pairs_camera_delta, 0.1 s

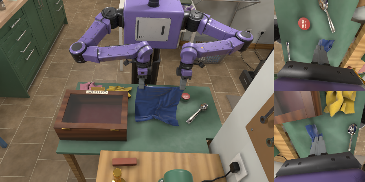R 25 -29 1074, -4 84 55, -1 -55 84, 2. L 255 -23 1080, -4 84 55, 0 55 -84, 2. Base. Camera 931, 4 -68 -73

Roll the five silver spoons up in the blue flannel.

R: position x=+1 y=-5 z=-45 rotation rx=-5.8 ry=-0.3 rz=-0.1 grip=+1 | L: position x=+1 y=-5 z=-45 rotation rx=-5.8 ry=-0.3 rz=-0.1 grip=+1 | base forward=+0 left=+0 turn_left=+0.0
